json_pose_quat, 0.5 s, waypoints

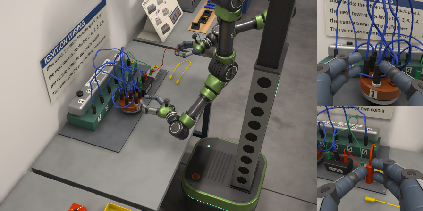R 362 -53 188, 92 21 -34, 27 -95 14, 5, tips 0 -13 145, 12 10 147, -12 10 147. L 394 317 136, 98 -10 16, -10 -99 0, 28, tips 0 23 146, 12 -22 147, -12 -22 147. Base. Camera -205 1598 1420, 28 -68 -68, -93 -38 0
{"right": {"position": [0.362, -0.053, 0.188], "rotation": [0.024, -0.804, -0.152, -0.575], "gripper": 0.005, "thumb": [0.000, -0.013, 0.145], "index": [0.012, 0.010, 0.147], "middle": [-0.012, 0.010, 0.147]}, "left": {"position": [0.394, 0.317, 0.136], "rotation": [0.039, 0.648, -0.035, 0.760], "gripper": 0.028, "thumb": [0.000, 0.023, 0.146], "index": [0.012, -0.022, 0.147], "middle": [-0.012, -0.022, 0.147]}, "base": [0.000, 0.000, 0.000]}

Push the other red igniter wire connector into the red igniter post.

{"right": {"position": [0.377, -0.053, 0.208], "rotation": [0.018, -0.778, -0.120, -0.616], "gripper": 0.000, "thumb": [0.000, -0.006, 0.143], "index": [0.012, 0.006, 0.145], "middle": [-0.012, 0.004, 0.145]}, "left": {"rotation": [0.039, 0.648, -0.034, 0.760], "gripper": 0.027, "index": [0.012, -0.021, 0.146]}}
